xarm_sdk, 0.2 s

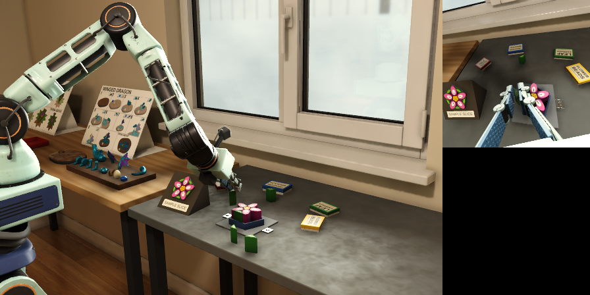R 482 -314 911, 74 20 -65, 27 -96 1, 12. Base. Camera -398 -1093 1343, 71 66 -27, 67 -74 -4
arm.set_servo_cartesian([482.3, -314.2, 911.3, 179.2, -49.7, 16.3])
arm.set_gripper_position(72)
base.move(0.0, 0.0, 0.0)

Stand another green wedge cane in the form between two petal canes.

arm.set_servo_cartesian([483.1, -315.3, 904.3, 178.9, -50.2, 16.6])
arm.set_gripper_position(1)
base.move(0.0, -0.2, 0.0)
